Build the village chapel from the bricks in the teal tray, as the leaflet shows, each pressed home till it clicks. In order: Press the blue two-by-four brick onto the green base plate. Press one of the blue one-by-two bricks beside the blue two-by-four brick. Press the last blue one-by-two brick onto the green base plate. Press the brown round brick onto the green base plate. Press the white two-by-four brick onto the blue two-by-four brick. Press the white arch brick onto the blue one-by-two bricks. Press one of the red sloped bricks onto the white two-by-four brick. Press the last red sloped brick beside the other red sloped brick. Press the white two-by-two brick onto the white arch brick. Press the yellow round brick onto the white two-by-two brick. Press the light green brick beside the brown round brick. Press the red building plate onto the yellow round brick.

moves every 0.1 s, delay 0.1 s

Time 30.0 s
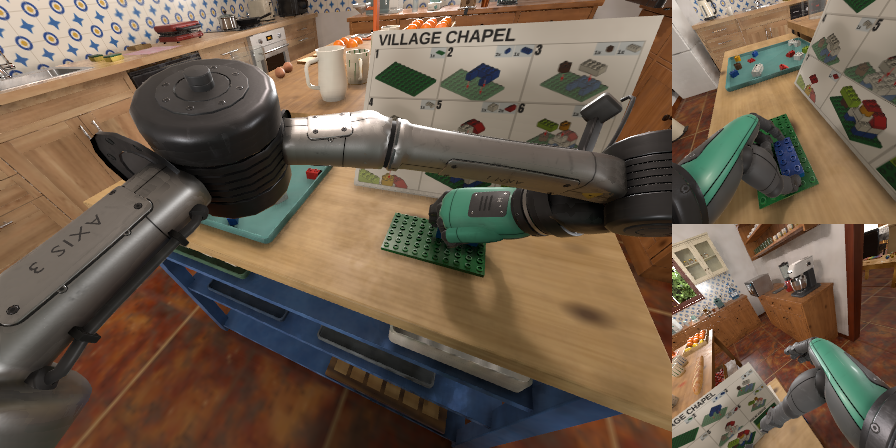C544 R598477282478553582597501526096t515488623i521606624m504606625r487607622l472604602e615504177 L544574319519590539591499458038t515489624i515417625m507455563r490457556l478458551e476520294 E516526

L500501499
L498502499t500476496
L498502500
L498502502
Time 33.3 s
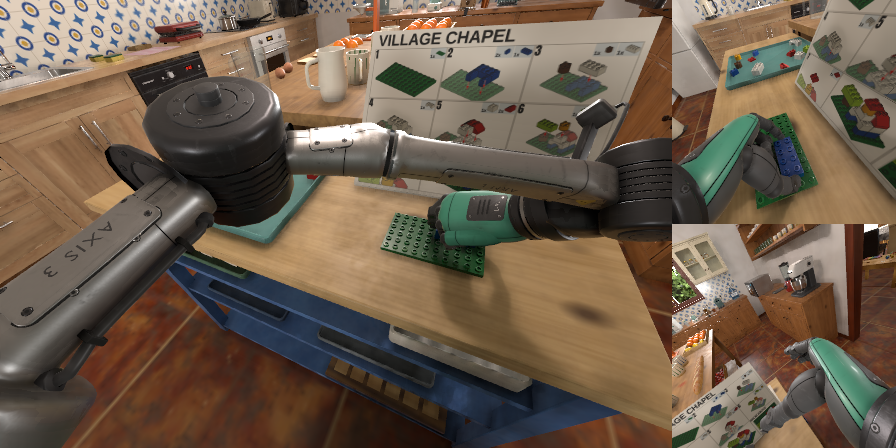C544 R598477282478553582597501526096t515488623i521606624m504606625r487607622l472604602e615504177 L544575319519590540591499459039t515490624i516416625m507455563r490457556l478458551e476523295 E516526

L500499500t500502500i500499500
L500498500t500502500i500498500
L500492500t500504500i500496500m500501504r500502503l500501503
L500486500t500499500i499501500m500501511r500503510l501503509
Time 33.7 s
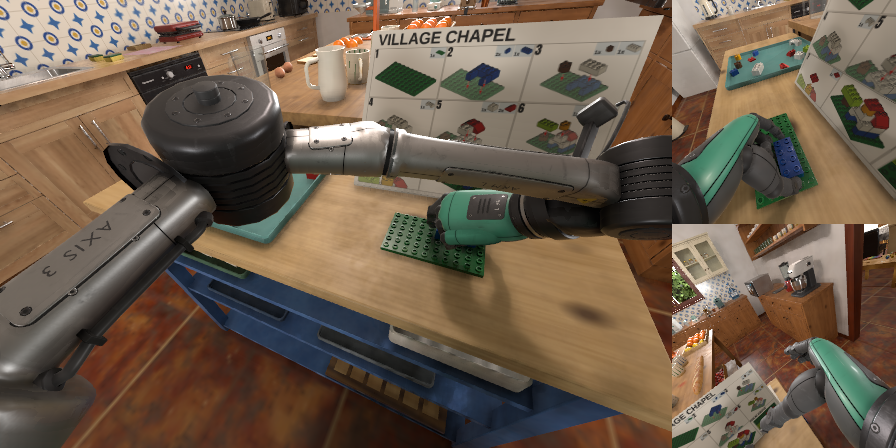C544 R598477282478553582597501526096t515488623i521606624m504606625r487607622l472604602e615504177 L544575319519590540591499459043t515493624i516414625m507455563r490457556l478458551e476522295 E516526

L500487499t501492500i500508500m500501509r500502509l501502507
L499493498t500498500i499502500m500500506r500501506l501501505
L499497498t500492500i500507500r500500501l500500501
Lt500502500i500498500r500500501l500500501
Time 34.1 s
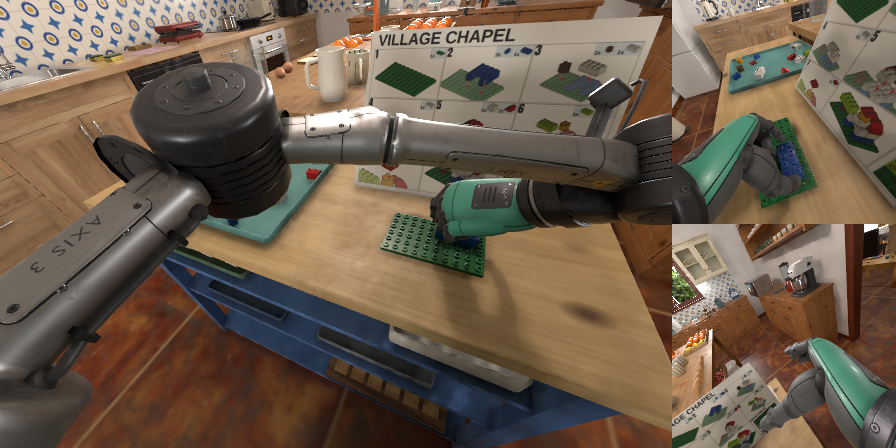C544 R598477282478553582597501526096t515488623i521606624m504606625r487607622l472604602e615504177 L544570319519590540591499459037t515489624i515417625m507457573r490460565l479461559e476520295 E516526

hold
Lt500499500i500503500
Lt500491500i500511500
Lt500488500i500512500
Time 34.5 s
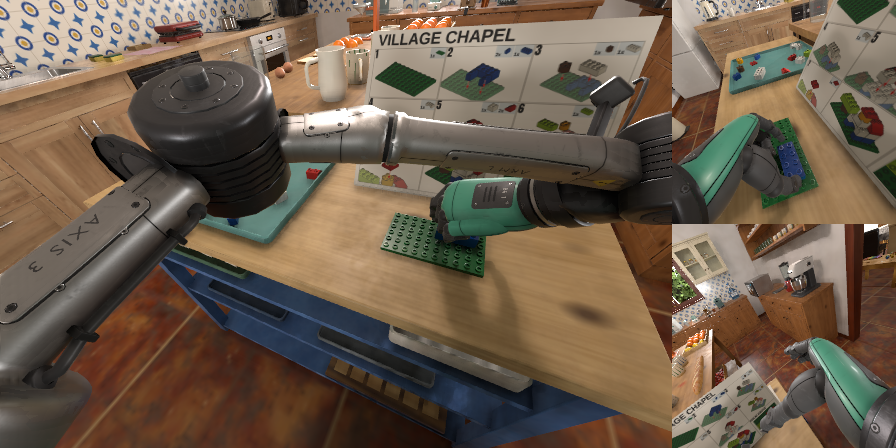C544 R598477282478553582597501526096t515488623i521606624m504606625r487607622l472604602e615504177 L544570319519590540591499459037t515490624i515417626m507457574r490460566l479461560e476520294 E516526

Lt500489500i500512500
Lt500490500i500508500
Lt500491500i500506500
Lt500499499i500505499
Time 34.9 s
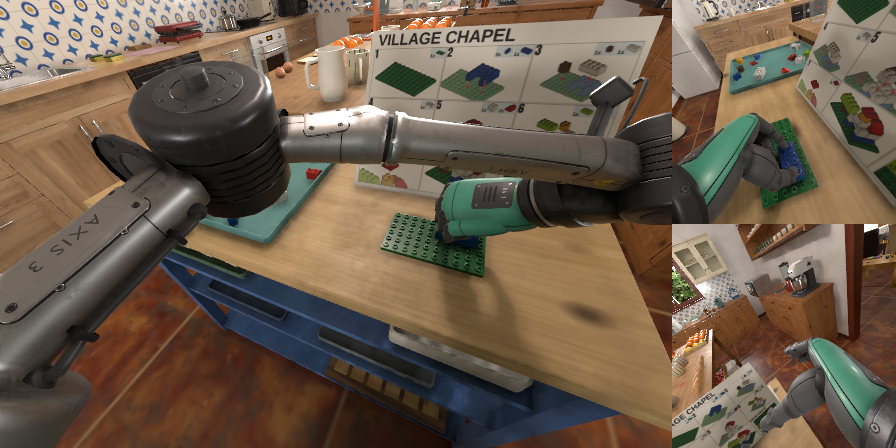C544 R598477282478553582597501526096t515488623i521606624m504606625r487607622l472604602e615504177 L544570319519590540591499459016t515476624i515432626m507457574r490460566l479461560e476520294 E516526

Lt501489497i502515496m500500498r500500498l500500498
Lt500498500i500502500m499500500r500500499l501500500
Lt500492498i501506498m500500499r500500499l500500499
L500501500t499504502i499494502m500500501r500500501l500500501
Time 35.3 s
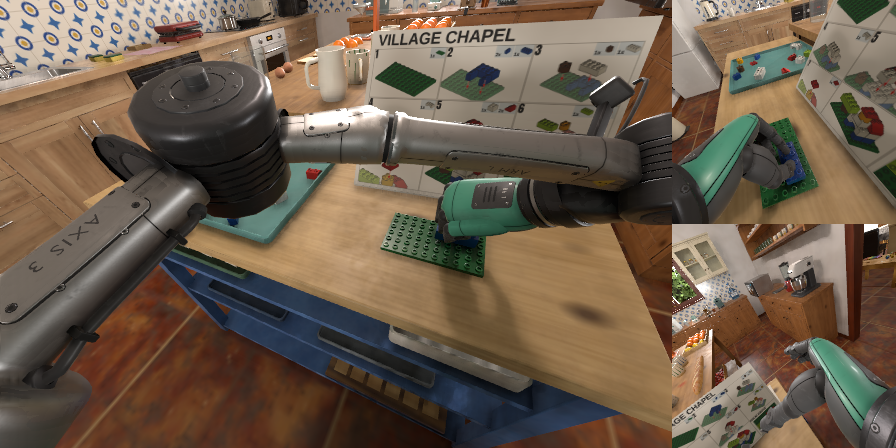C544 R598477282478553582597501526096t515488623i521606624m504606625r487607622l472604602e615504177 L544570319519590540591499459002t516467623i516443624m506457573r490460565l479461559e476520294 E516526

L500506500t499502501m500500501
L500512499
L500515499
L500519500t500501500
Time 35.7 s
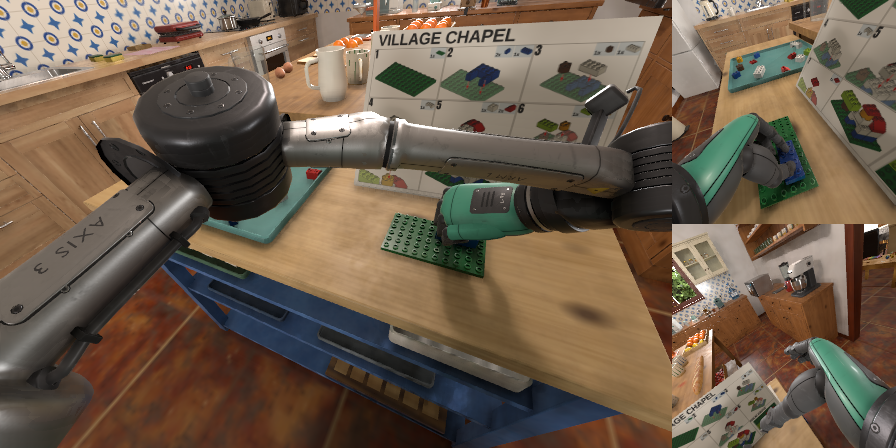C544 R598477282478553582597501526096t515488623i521606624m504606625r487607622l472604602e615504177 L544572319519590540591499459006t515469624i516438625m506456574r490460566l478461560e476521295 E516526

L501522501i499498500
L501524501
Lt497501501i498497501
Lt498497500i499502500
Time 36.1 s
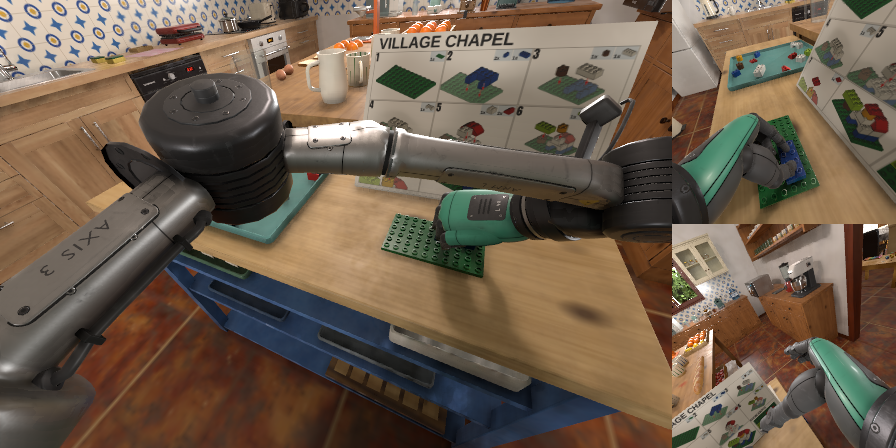C543 R598477282478553582597501526096t515488623i521606624m504606625r487607622l472604602e615505178 L544574319520588542591499459006t517469624i517439625m506456574r490460566l478461560e477522296 E516526

Lt498488497i500511497m500500497r500500498l500500498
R502502505 L502503503499500500500t499479492i502520492r500500497l501500497
L502502503t499477491i502521491m500500497r500500497
Lt499486495i502513495m500500497r500500497l501499497
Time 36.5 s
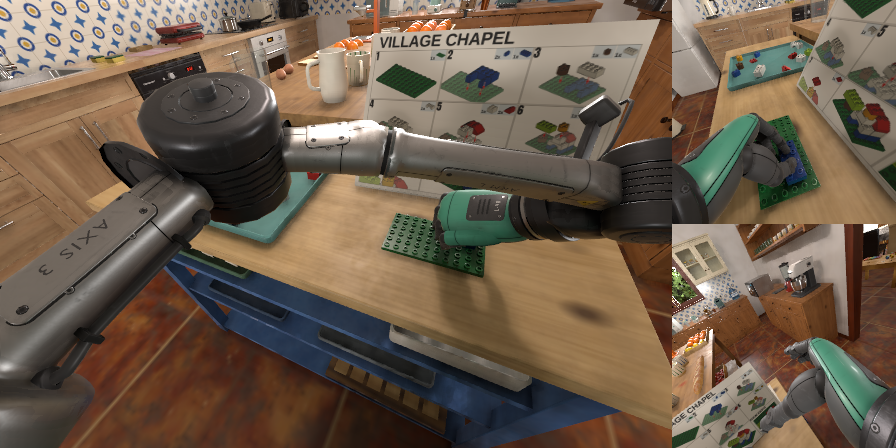C543 R598477282478553582597501526096t515488623i521606624m504606625r487607622l472604602e615505177 L544573319520589542591499459000t518464623i517443623m506456572r490460564l479461558e476522295 E516526

Lt500490496i501508497m500500497r500500497
Lt500488496i502509497m500500497r500500497l500500498
Lt500489496l500500499
L500501499498500501500t499497499i500502499m500500501r500500501l501500501
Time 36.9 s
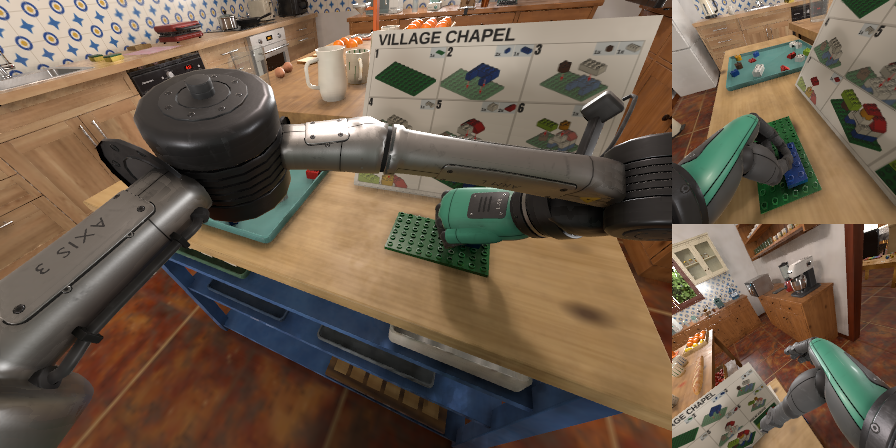C544 R598477282478553582597501526096t515488623i521606624m504606625r487607622l472604602e615504177 L544573319520589542591499459000t517459621i517449622m506456568r490460561l479460555e476522295 E516526

L500498499498500502500t498508502i498491502m500500505r500501503l500501504
L500492499t498516503i497484503m500500502r500500506
L500489499m500500502r500499504l500500504
L500493500m500500502r500500502l500500502
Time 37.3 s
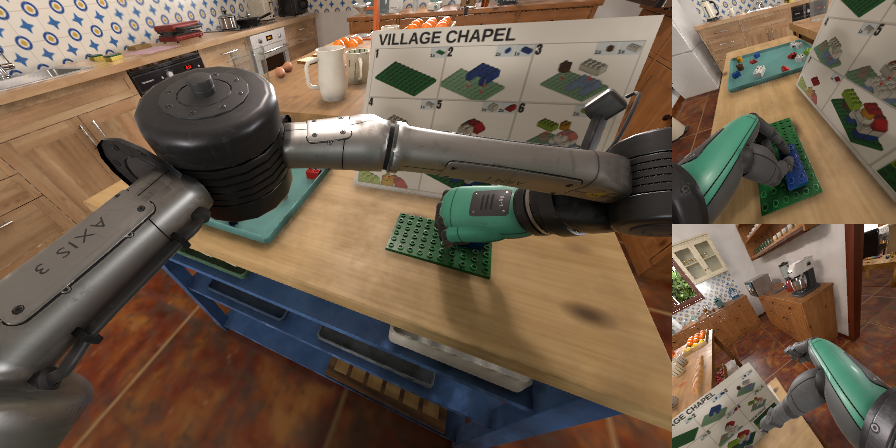C544 R598477282478553582597501526096t515488623i521606624m504606625r487607622l472604602e615504177 L544572318518590540591500459002t515465623i516440624m506456571r490461564l479461558e476521294 E516526

L500498500r500500501
Lm500500502
hold
L499499500
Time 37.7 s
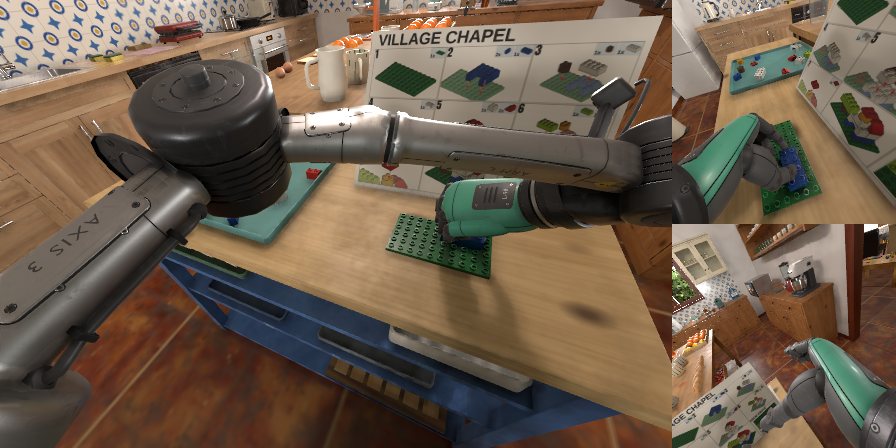C544 R598477282478553582597501526096t515488623i521606624m504606625r487607622l472604602e615504177 L544570318519590540591500459015t515474624i515432625m507456574r490460566l479461560e476520294 E516526

L498496500
L495491502500499500500
R500500500 L489485505500497500500e491487501
L480481510501496500500e483476501
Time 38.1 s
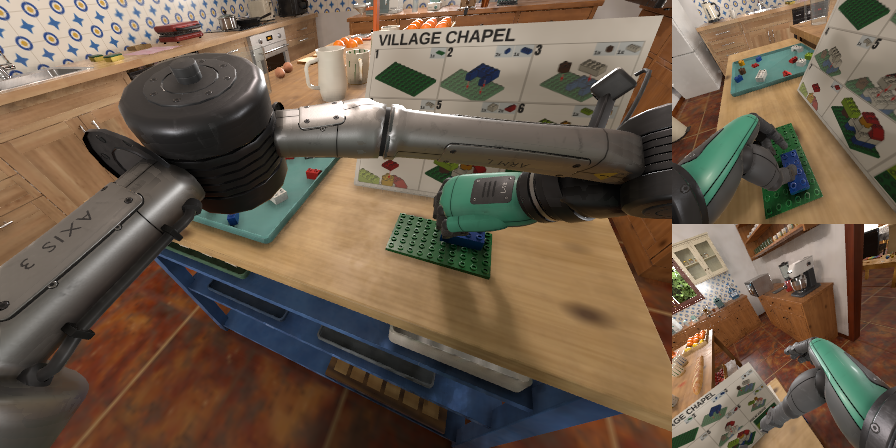C544 R598477282478553582597501526096t515488623i521606624m504606625r487607622l472604602e615504177 L542567319518590540592500460015t515475624i515432625m507456574r490460566l479461560e475519295 E516526

L469481515502494499500e475466500
Re500500500 L460484518502493499500e469463498
L454489521502492500500e466465496
L452492522501492500500e465470495
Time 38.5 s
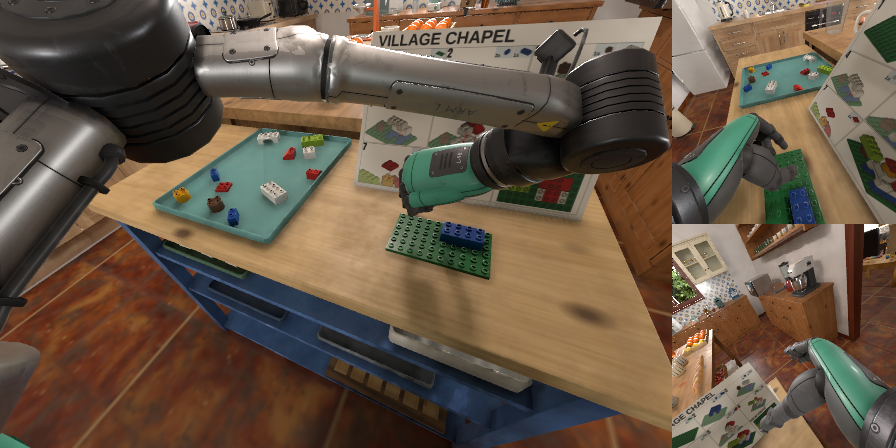C544 R598477282478553582597501526096t515488623i521606624m504606625r487607622l472604602e615505177 L528560326516588545595499468015t515475624i515432625m507456574r490460566l479461560e465506295 E516526

L451495522501492500500e467479496
L451496523502492500500e467481494
L451498523502492500500e467489496
L451498523502492500500i500499500
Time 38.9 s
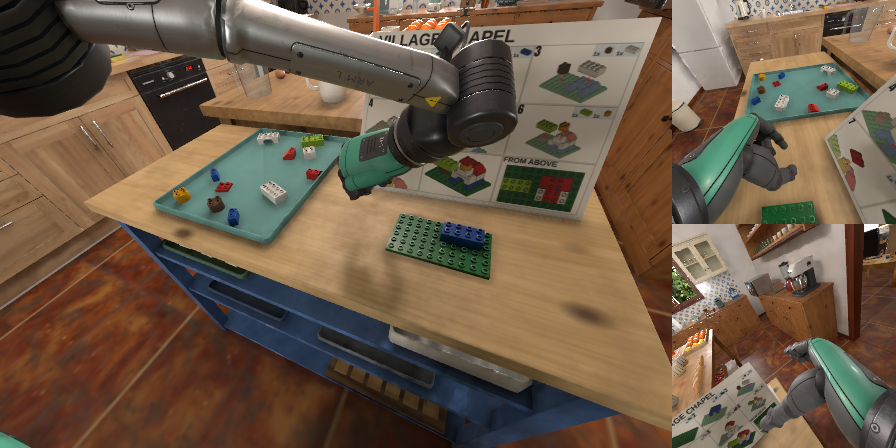C544 R598477282478553582597501526096t515488623i521606624m504606625r487607622l472604602e615505177 L507558336511587549598499480015t515475624i515432625m507456574r490460566l479461560e450495293 E516526

L451500523502492500500
L451500523502491500500
L451500523502491501500
L451501523503492501500
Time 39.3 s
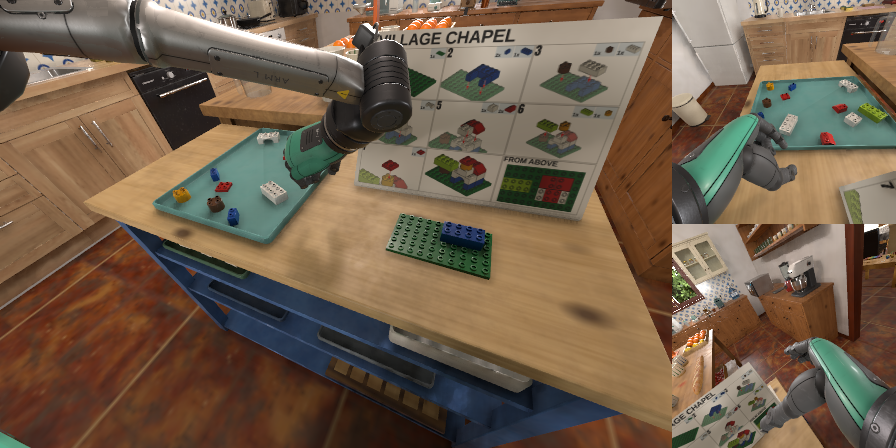C544 R598477282478553582597501526096t515488623i521606624m504606625r487607622l472604602e615505177 L485558347505585552600499492015t515475624i515431625m507456574r490460566l479461560e435495292 E516526

L451502522503492500500e473502494
L451502522502492500500e475503494
L452502523502492501500
L452503523503492501500
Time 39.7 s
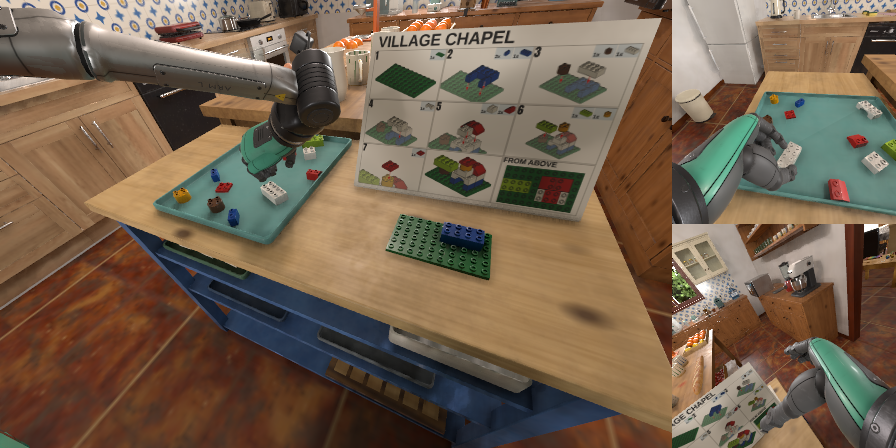C543 R598477283478553582597501526096t515488623i521606624m504606625r487607622l472604602e615505177 L463559357499583555600499504015t515475624i515431625m507456574r490460566l479461560e422497290 E516526

L452504523503492501500e477516498
L451504523503492501500e478518498
L451505523503492501500
L452506522502492501500e484518499
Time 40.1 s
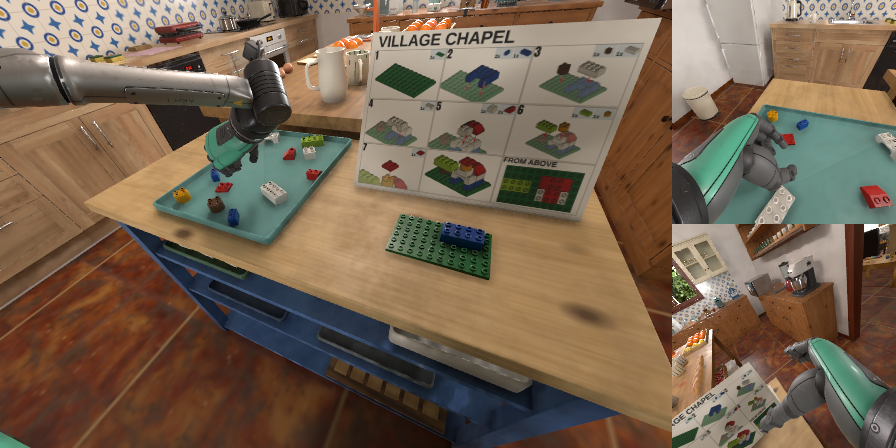C544 R598477283478553582597501526096t515488623i521606624m504606625r487607622l472604602e615505177 L442560367491581558599500515015t515475624i515431625m507456574r490460566l479461560e413503289 E516526

L454507521502492501500e487518500
L458509519503493500500e489519501
L466509516503494500500e492516501
L475508512502496501500e497510502
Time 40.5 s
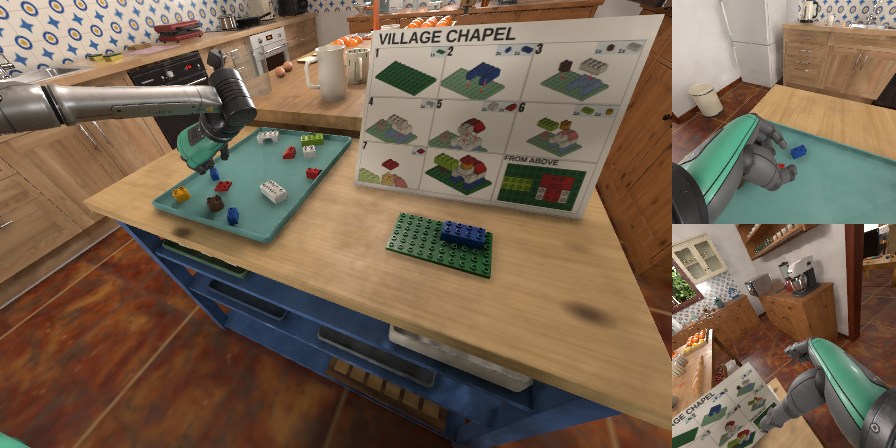C544 R598477282478553582597501526096t515488623i521606624m504606625r487607622l472604602e615504177 L421564377484579559596500527015t515475624i515431625m507456574r490460566l479461560e406512288 E516526

L487505507501498501500e500505502
L495502502
L499501500500499500500
hold
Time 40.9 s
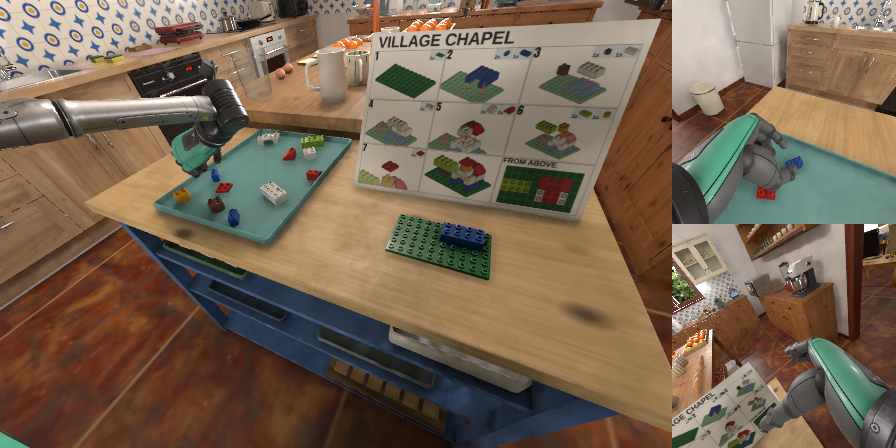C543 R598478283478553582597501526096t515488623i521606624m504606625r487607622l472604602e615505177 L417566379482579559596500529015t515475624i515431625m507456574r490460566l479461560e406514289 E516526

hold
L500499500
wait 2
L499505504501498500500
L498511507501496500500
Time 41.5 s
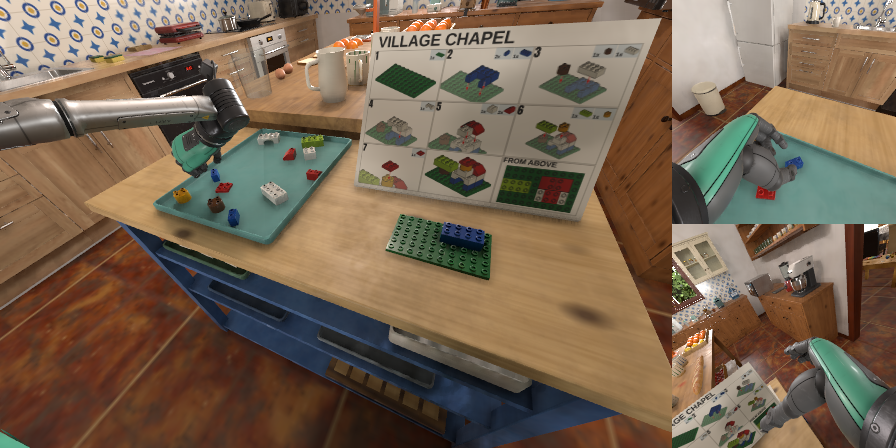C543 R598477283478553582597501526096t515488623i521606624m504606625r487607622l472604602e615505177 L417566379481579559595500530015t515475624i515431625m507456574r490460566l479461560e406514289 E516526

L498517508500495500500
L498519507500495500500t500497500i500503500
L499516504500497500500t500496500i500505500
L499510501t500499500i500501500
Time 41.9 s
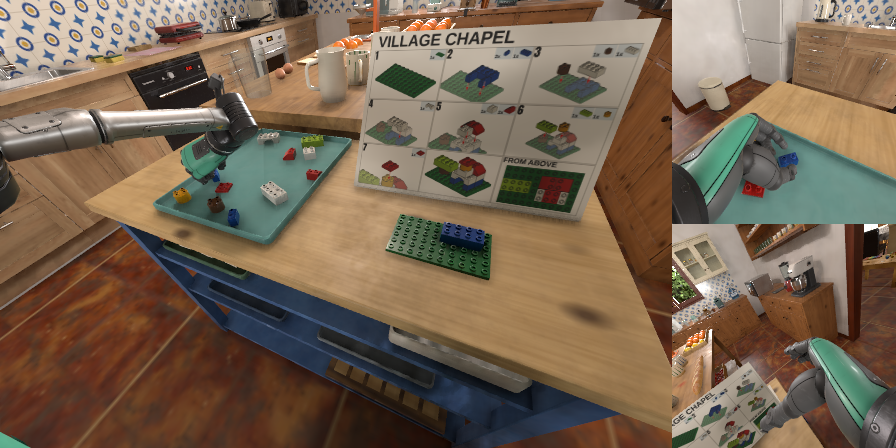C543 R598478283478553582597501526096t515488623i521606624m504606625r487607622l472604602e615505177 L416574382477579558593500537013t515473624i515433625m507456574r490460566l479461560e411517293 E516526

L499505500t501494499i501506499m500500499r500500499l500500499
Lt500499500i500502500m500500501r499500500l501500500
Lt500496499i500505499m499500500r500500499
Lt500501500i499500500m500500501r500500501
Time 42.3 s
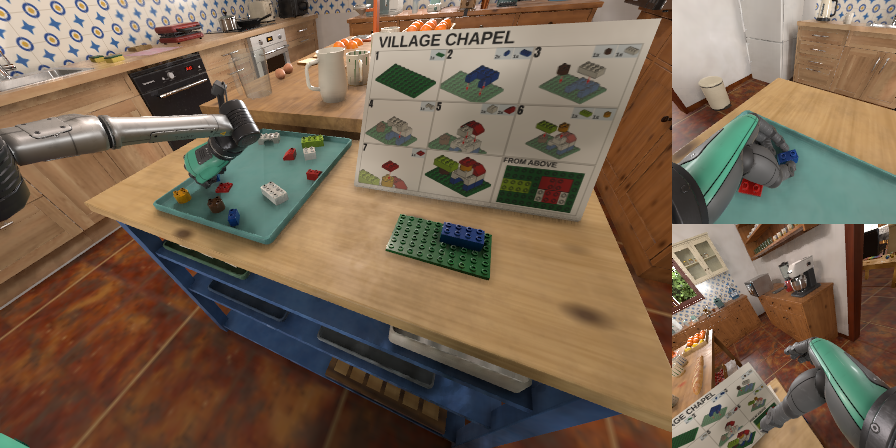C543 R598477283478553582597501526096t515488623i521606624m504606625r487607622l472604602e615505177 L416576383477579557593500537006t515469624i516437625m506456574r490460566l479461560e412518294 E516526

Lt500497500i500503500
hold
Li501504501
Lt500499500i500502500r500500499
Lt500492498i501508497m500500498r500499498l500500498
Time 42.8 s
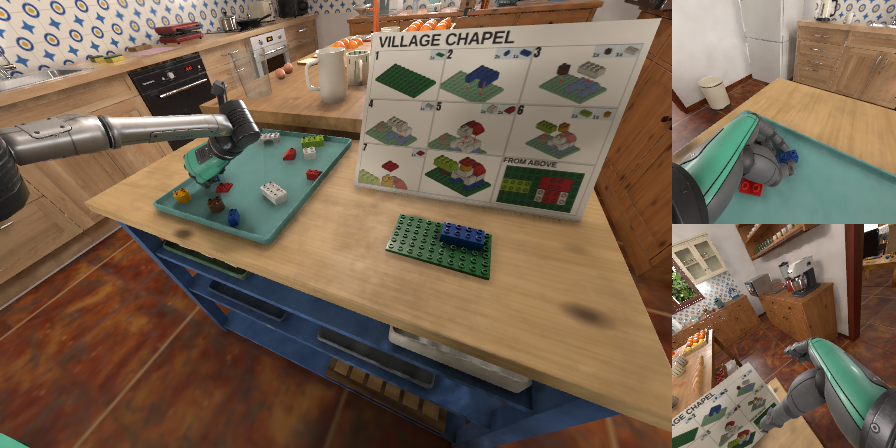C543 R598477283478553582597501526096t515488623i521606624m504606625r487607622l472604602e615505177 L416576383477579558593500537004t515468624i516439626m507456574r490460567l479461560e412518293 E516526

Lt501486495i502514494m500500497r500500497l500500497
Lt502484494i503514494m500500497r500500497
Lt502483495i503515495m500500497r500500497l501500497
Lm500500497r500500497
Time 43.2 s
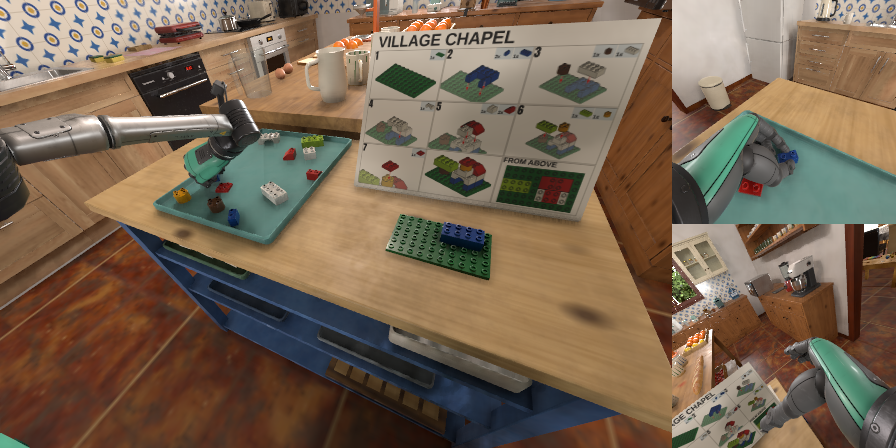C543 R598478283478553582597501526096t515488623i521606624m504606625r487607622l472604602e615505177 L416576383477579557593500537002t515466624i516441625m507456572r490460563l479461557e412518293 E516526

Lt502485495m500500497r500500497l501499498
Li502516494m500500497r500500497l500500498
hold
L500499499m500500497r500499497l500500498
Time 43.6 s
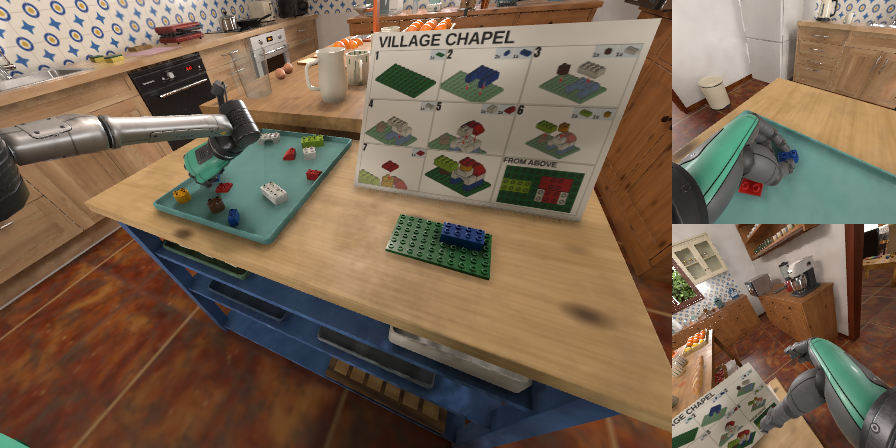C543 R598478283478553582597501526096t515488623i521606624m504606625r487607622l472604602e615505177 L416576383477579557593500537002t515465624i517440625m507456568r490460560l479460554e412518293 E516526

L501496499
L503491498m500500497l500499499
L510485494500502500500r499499499l500499499
L517481489500504500500
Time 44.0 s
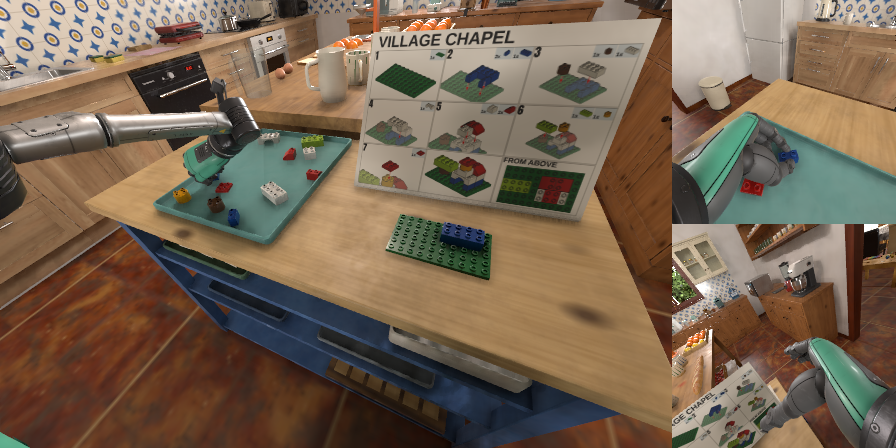C543 R598477283478553582597501526096t515488623i521606624m504606625r487607622l472604602e615505177 L416574382477579558593500537002t515466624i517441625m507456565r491459557l479460552e412518293 E516526

L526479484500506500500i501516494m500499499r500499499l500499499
L533480479500507500500
L539484476500507500500
L543488474499507500500t503485495r499499499l500499500e505489499
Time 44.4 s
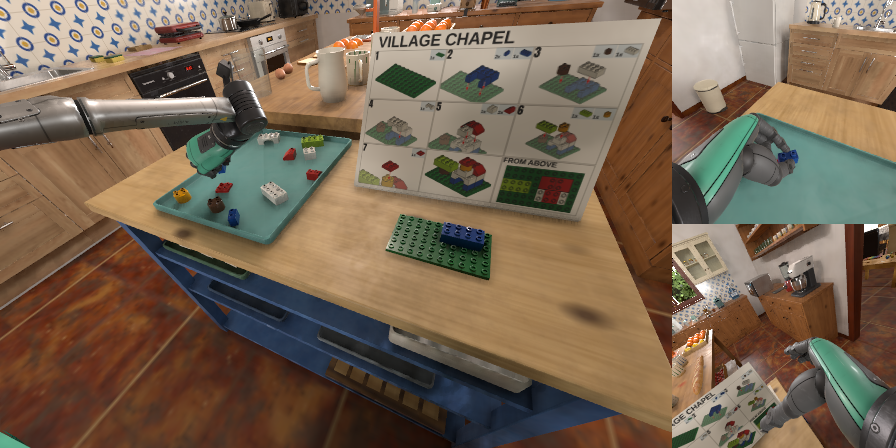C543 R598477283478553582597501526096t515488623i521606624m504606625r487607622l472604602e615505177 L427566376482578560596500529002t515466624i516441625m507455563r490458556l478459551e409513291 E516526

L544491473499508500500e507489500
L545492473500508500500e509489501
L545494473500508500500
L545495473500508500500
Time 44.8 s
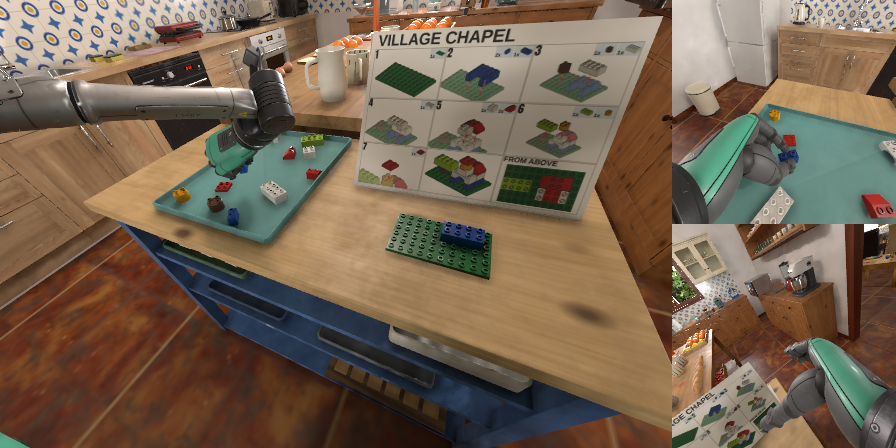C544 R598477283478553582597501526096t515488623i521606624m504606625r487607622l472604602e615505177 L446561364489578561598500518002t516466624i516441625m507455563r490457556l478458551e412509290 E516526

L545498472499508500500
L545497473499508500500
L545498473499508500500e526484503
L545499473500508499500e530480501
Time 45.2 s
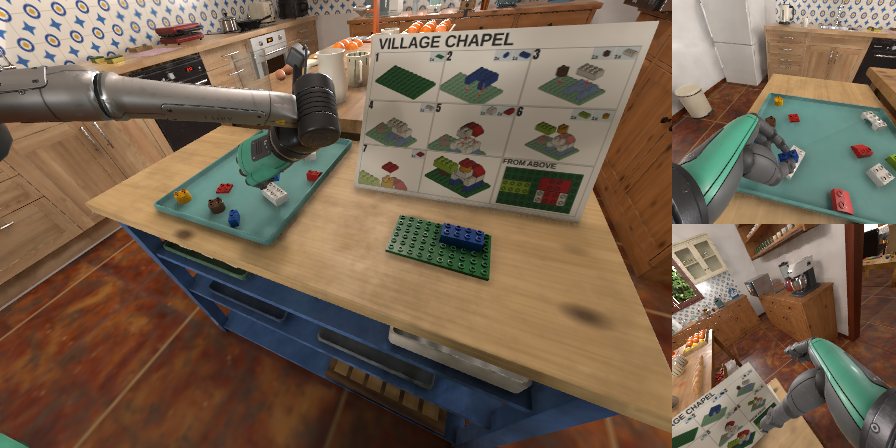C543 R598478283478553582597501526096t515488623i521606624m504606625r487607622l472604602e615505177 L466560353496578562600501506002t516466624i516441625m507455563r489457556l478458551e419507293 E516526

L545499472500508499500e533479499
L545499473499508500500
L544500473499508500500
L544502473499508500500
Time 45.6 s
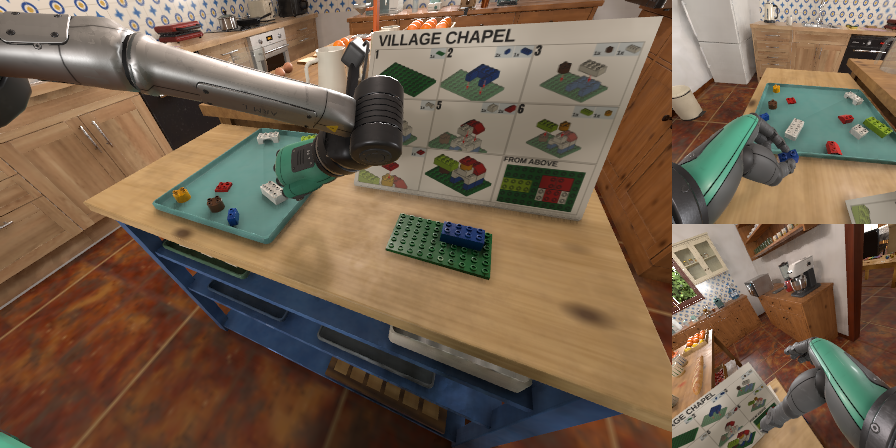C544 R598477282478553582597501526096t515488623i521606624m504606625r487607622l472604602e615505177 L486559340503578562600501494002t517466624i516441625m507455563r489457556l478458551e433498293 E516526

L545502473500508500500
L545503473500508499500
L544504473500508499500
L544505473500508500500t501485495
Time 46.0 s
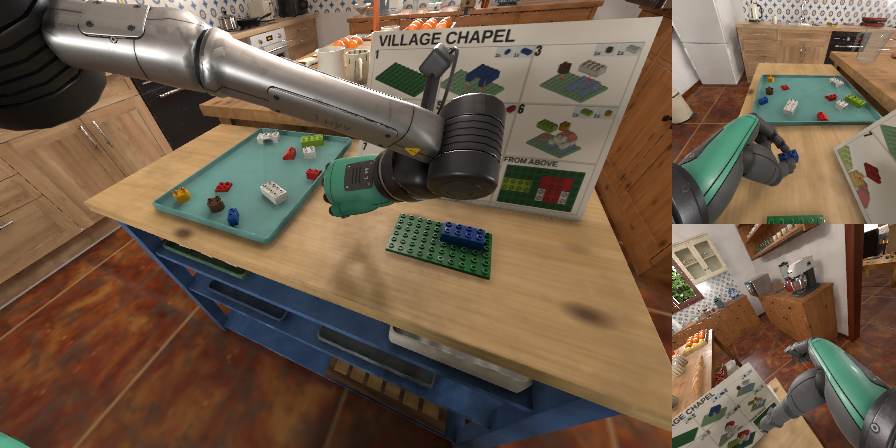C544 R598477282478553582597501525096t515488623i521606624m504606625r487607622l472604602e615505177 L506560328511578561598501482002t517466624i516441625m507455563r489457556l478458551e448498294 E516526

L544508473500509500500
L542511474500509499500
L537514477499508499500
L531517481500507500500e528517498
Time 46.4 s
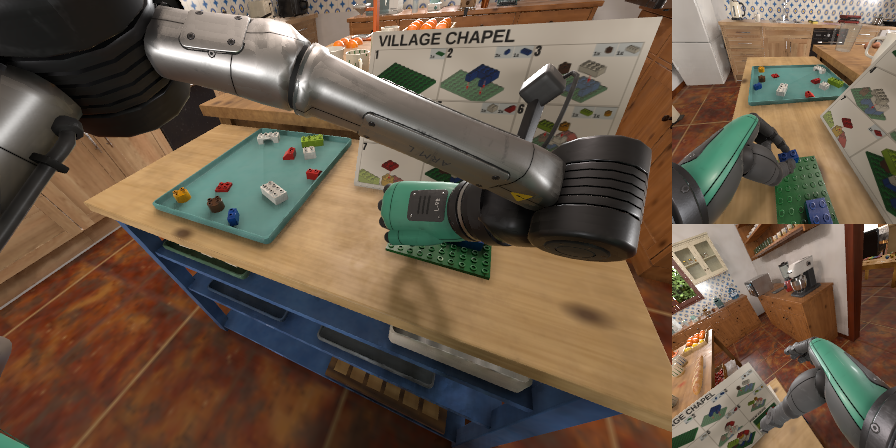C544 R598477282478553582597501525096t515488623i521606624m504606625r487607622l472604602e615505177 L525564317518578560596501470002t516466624i516441625m507455563r489457556l478458551e464501292 E516526

L522517487500505500500e519523502
L513515492500503499500e509522505
L506510496e503520506
L502504499e500512504
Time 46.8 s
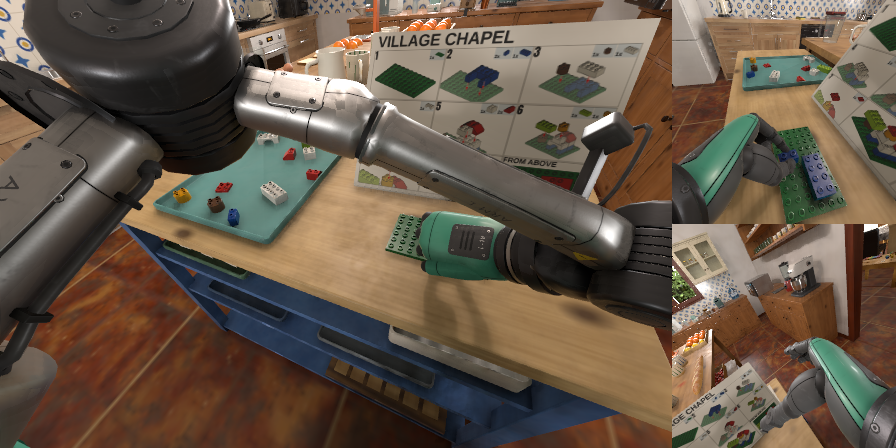C544 R598477282478553582597501526096t515488623i521606624m504606625r487607622l472604602e615505177 L535571311522579558593501464002t516466624i516441625m507455563r489457556l478458551e473509293 E516526

Le498504502
hold
hold
hold
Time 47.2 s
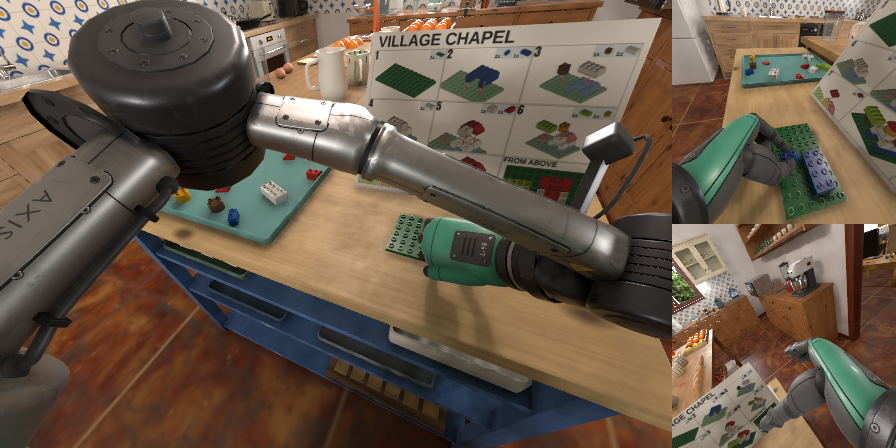C543 R598477282478553582597501526096t515488623i521606624m504606625r487607622l472604602e615505177 L536572310523578558593500463002t516466624i516441625m507455563r489457556l478458551e473512294 E516526

hold
hold
Lt500485495
hold
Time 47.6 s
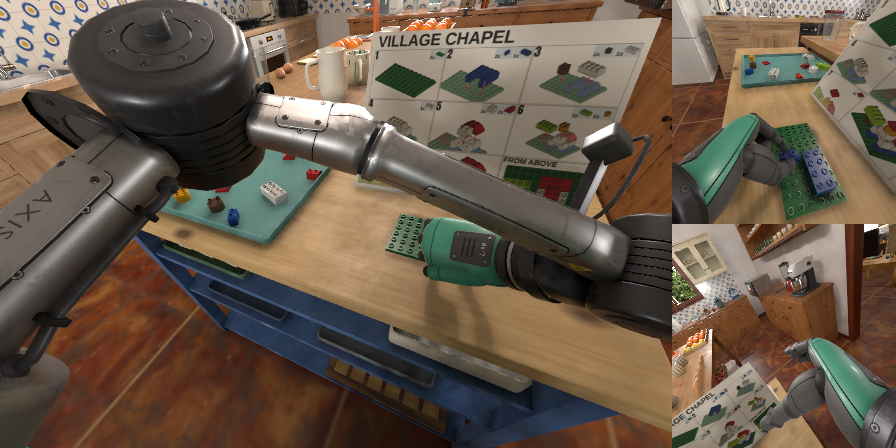C543 R598477283478553582597501526096t515488623i521606624m504606625r487607622l472604602e615505177 L536572310523578558593500463002t516466624i516441625m507455563r489457556l478458551e473512294 E516526

L501500502500502500500
L502501505500505500500
L502502507500506500500
L502503506
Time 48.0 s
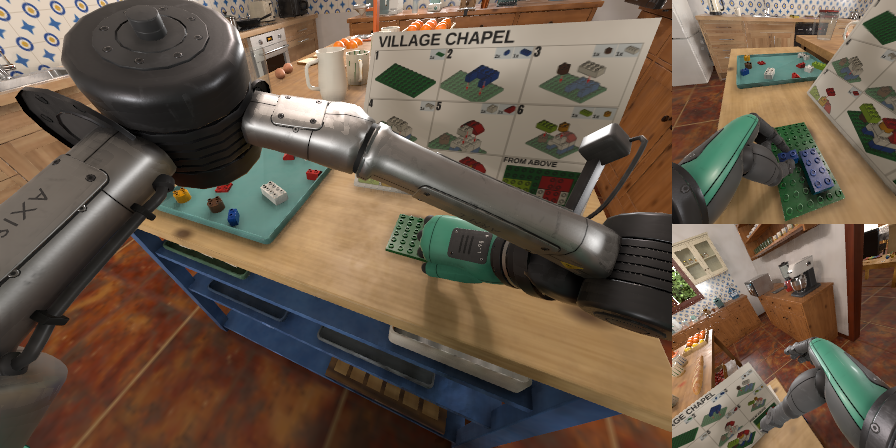C543 R598477283478553582597501526096t515488623i521606624m504606625r487607622l472604602e615505177 L537573312525578557591500459002t515466624i516441625m507455563r489457556l478458551e472512294 E516526

L501504503
L501504501
L501504500
L501503499e500507502
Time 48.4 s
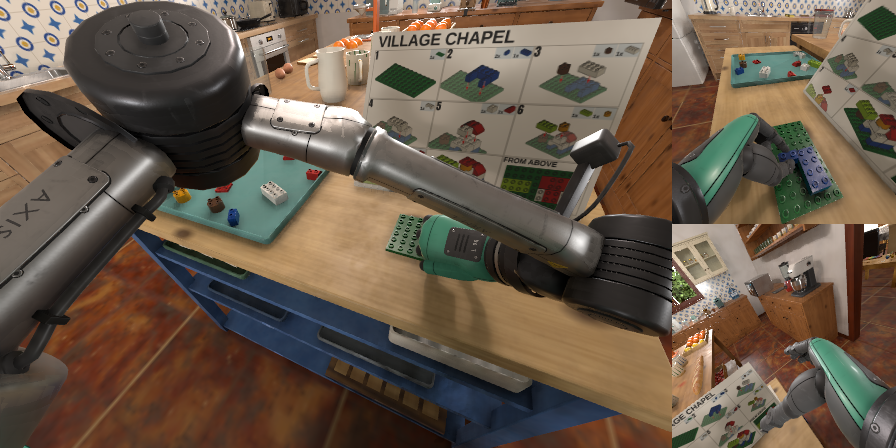C543 R598477283478553582597501526096t515488623i521606624m504606625r487607622l472604602e615505177 L537575313526578556590500457002t515466624i516441625m507455563r489457556l478458551e472512294 E516526

L500502499e500507502
L499502499e499505502
L498502499e499501501
L498502501e500497499
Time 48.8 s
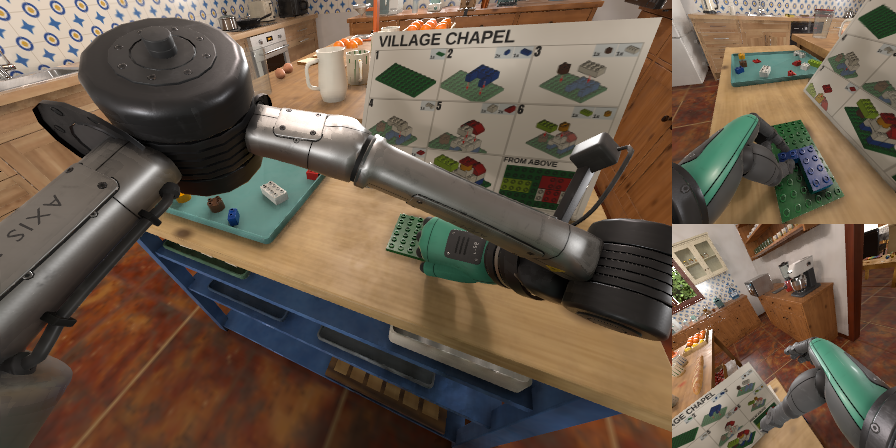C544 R598477282478553582597501526096t515488623i521606624m504606625r487607622l472604602e615505177 L537575313527578556590500457002t515466624i516441625m507455563r489457556l478458551e472514295 E516526

L499501502
L501501501
L501502500e502506501
L501504500e500507502
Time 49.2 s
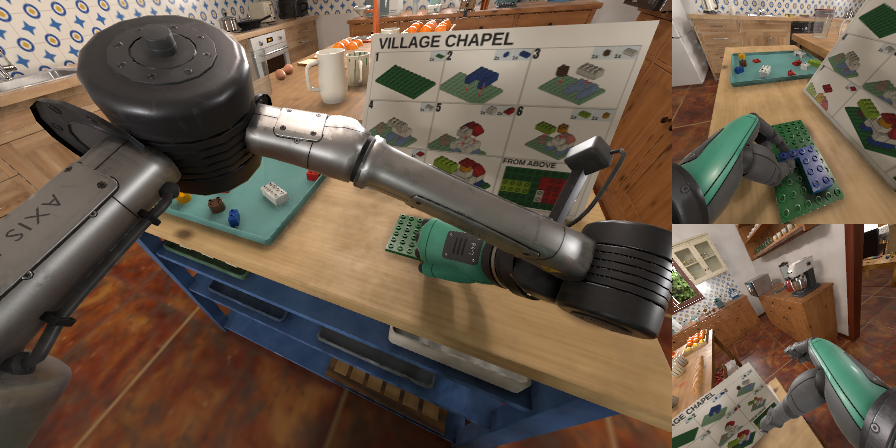C543 R598478283478553582597501526096t515488623i521606624m504606625r487607622l472604602e615505177 L537576314526578556590500457002t516466624i516441625m507455563r489457556l478458551e472514295 E516526

L500506499e500507502
L500506499e500508502
L500508499e500509502
hold
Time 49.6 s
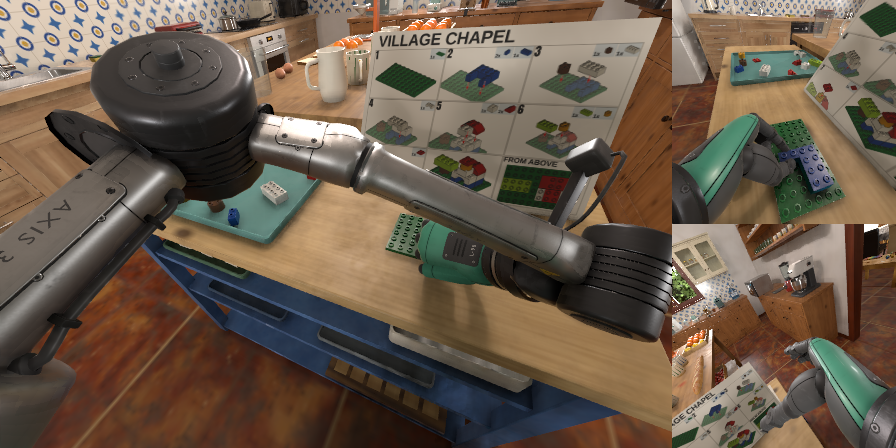C543 R598477282478553582597501526096t515488623i521606624m504606625r487607622l472604602e615505177 L537576313527578557590500457002t517466624i516441625m507455563r489457556l478458551e472516296 E516526

hold
hold
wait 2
L500504500
L500502500t498489497i502512496
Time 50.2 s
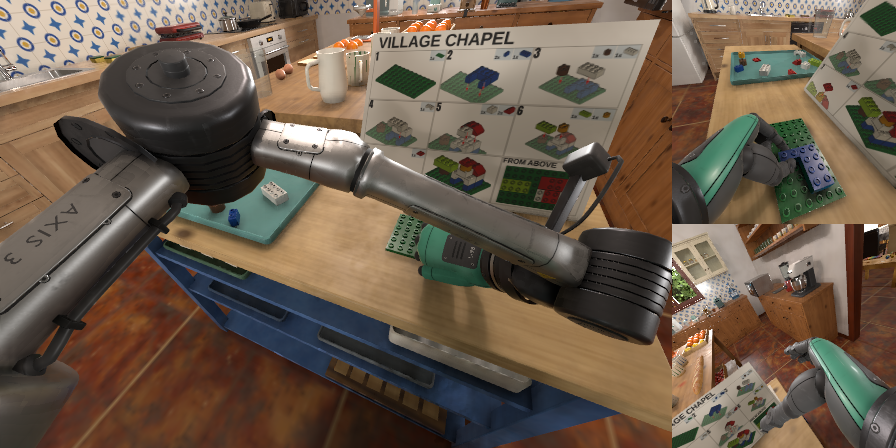C543 R598478283478553582597501526096t515488623i521606624m504606625r487607622l472604602e615505177 L537577314527578557590500457002t517466624i516441625m507455563r489457556l478458551e472517296 E516526

L500501500t500496499i501504499
L500500500t500501500i500499500e502494498
Lt500501500
L500500500t500502500i499499500
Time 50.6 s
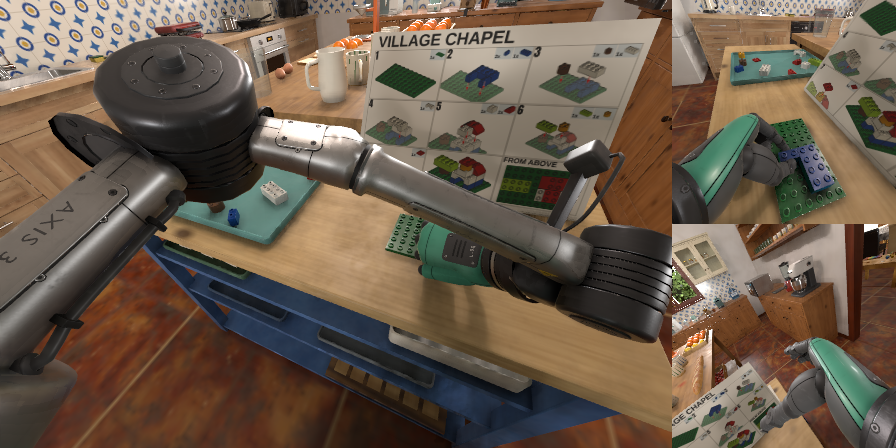C544 R598477282478553582597501526096t515488623i521606624m504606625r487607622l472604602e615505177 L537576313527578556590500457004t517467624i516439625m507455563r489457556l478458551e472516295 E516526

Lt500502500i499498500
Lt500502500
Li500498500m500500501r500500501
Lt499501500i500498500m500500504r500501502l500500503
L500499500t499502500m500501504r500502506l501502505
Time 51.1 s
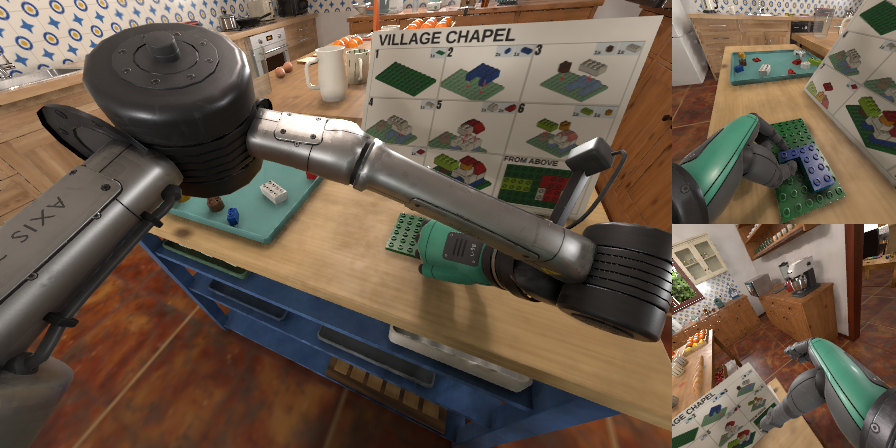C544 R598477282478553582597501526096t515488623i521606624m504606625r487607622l472604602e615504177 L537576313526578556590500457008t517470624i515437626m507455563r490457556l478458551e472515295 E516526

L500496500t499502500m499501507r500501504l501503506
L498491500500499500500t499501500r501503504l501502504
L493485501500498500500m500499504r500501505e497483496
L486479503500496500500t499501500i500499500m500500502r500500504l500500502e492468493
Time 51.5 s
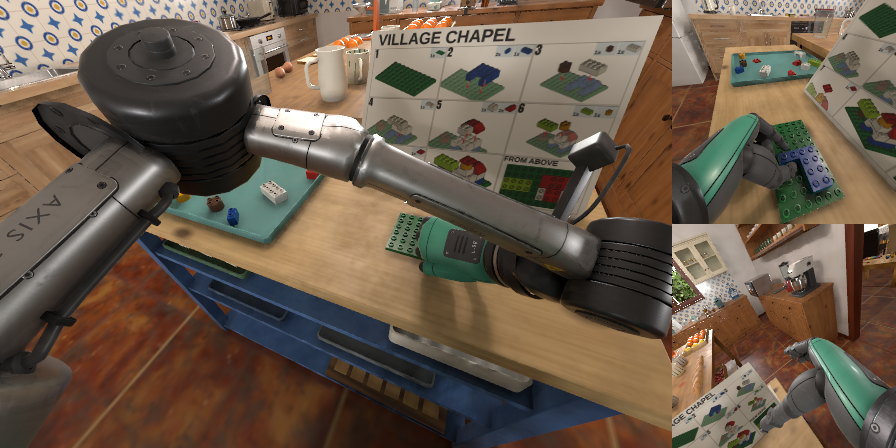C544 R598477282478553582597501526096t515488623i521606624m504606625r487607622l472604602e615504177 L537574313526578556591500458010t516471624i515435626m506457570r490460562l478461557e471514295 E516526

L475475506500494501500m500500502e486461490
L466476508499492501500t500502500i500498500m500500502e478460489
L458480510499491500500m500500502r500500501e469470494
L452486511499491500500t500502500e463484500
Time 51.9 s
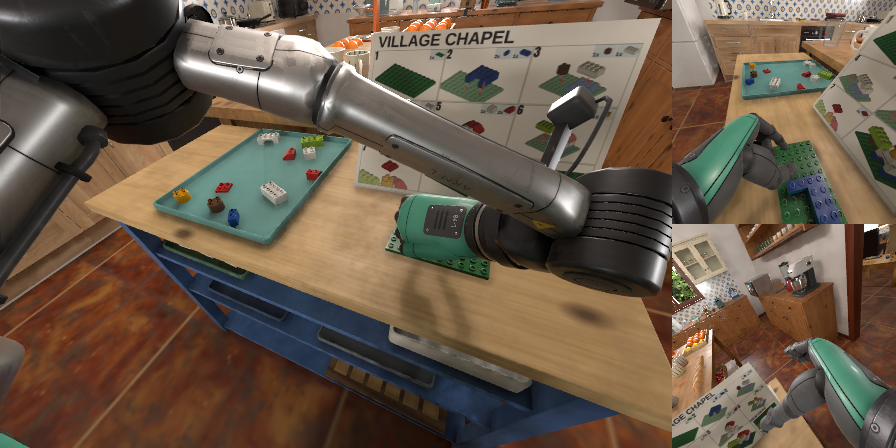C543 R598477283478553582597501526096t515488623i521606624m504606625r487607622l472604602e615505177 L527565316521578558594500465012t515472624i515434626m506456573r490460566l478461559e465499291 E516526

L450490512499490501500e463483497
L449493511499490501500i500499500e464482493
L449495511499490501500t500501500e462489495
L449497512499490500500e460497497
